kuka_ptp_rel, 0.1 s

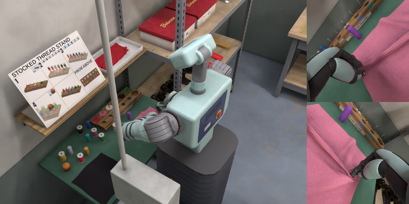R joints 10 42 -49 98 18 -58 75, 377 -227 28, -1 0 -100, 100 4 -1, 0, tips 7 46 102, 17 33 102, 3 54 106. L joints 52 7 -98 73 37 -83 134, 381 -37 26, 1 0 -100, -100 -6 -1, 0, tips 14 -35 102, 18 -45 105, 4 -42 103. Torso joints 401. Base. Camera -491 890 1544, 45 -54 -71, -78 -62 -2

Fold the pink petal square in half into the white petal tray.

R: PTP_REL {A1 -0.14, A2 0.30, A3 0.31, A4 0.78, A5 0.04, A6 -0.38, A7 0.09}
R: SET_index({index_x 0.3, index_y 1.1, index_z 0.2})
L: PTP_REL {A1 0.27, A2 0.48, A3 0.47, A4 1.30, A5 0.52, A6 -0.98, A7 -0.14}
L: SET_index({index_x 0.0, index_y 1.0, index_z 0.2})
